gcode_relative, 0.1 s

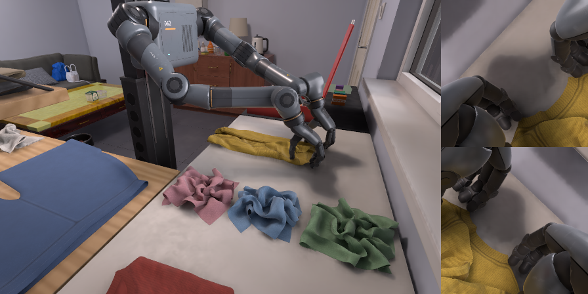R 712 -95 781, -10 -3 -99, 97 23 -10, 49, tips 17 14 123, 27 79 124, 6 80 125, -16 80 121. L 723 36 785, -23 0 -97, -97 7 23, 42, tips 17 -18 124, 26 -76 125, 6 -75 125, -15 -76 121. Base. Camera 840 -844 1199, -46 75 -47, 85 52 0

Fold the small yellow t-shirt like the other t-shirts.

T1 G91 G1 X0.1 Y0.0 Z-1.1
T2 G91 G1 X-0.5 Y0.0 Z-0.9 A0.0 B0.0 C0.0 S41.4
